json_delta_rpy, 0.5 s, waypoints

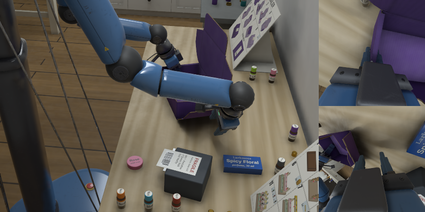R 512 -238 85, -2 53 -85, 3 -85 -53, 45. L 492 160 24, 44 2 -90, 4 -100 0, 13. Base. Camera 123 -1149 851, 17 79 -58, 98 -20 2

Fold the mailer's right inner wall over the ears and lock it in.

{"right": {"position": {"x": -0.6, "y": 112.9, "z": 28.1}, "rotation": {"roll": 3.7, "pitch": 0.3, "yaw": 0.0}, "grip": 0.75}, "left": {"position": {"x": 0.9, "y": -0.1, "z": -5.3}, "rotation": {"roll": -0.2, "pitch": -1.7, "yaw": 0.4}, "grip": 0.00}}
